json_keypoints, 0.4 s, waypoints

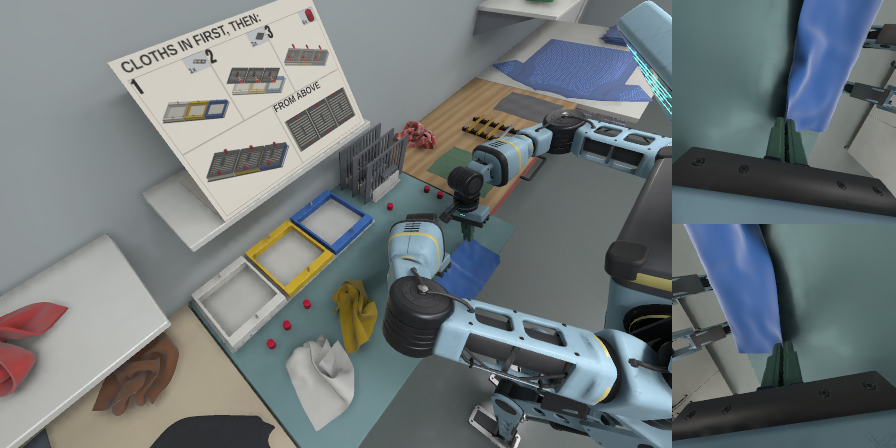R 435 -62 36, -30 0 -95, 95 0 -30, 2. L 433 153 38, -29 0 -96, -96 -1 29, 2. Base. Camera 280 601 821, 50 -41 -76, -71 -69 -9
{"right": {"points": [470.9, -61.8, 150.3, 424.6, -62.1, 39.0, 446.0, -62.1, 32.4]}, "left": {"points": [467.9, 152.5, 152.6, 422.3, 152.9, 41.1, 443.8, 153.1, 34.5]}, "base": [0.0, 0.0, 0.000]}

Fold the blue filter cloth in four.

{"right": {"points": [516.3, -62.3, 141.1, 460.4, -62.4, 34.4, 480.3, -62.4, 26.1]}, "left": {"points": [513.4, 151.8, 143.5, 457.3, 152.6, 36.9, 477.2, 152.8, 28.6]}, "base": [-0.1, -0.1, 0.000]}
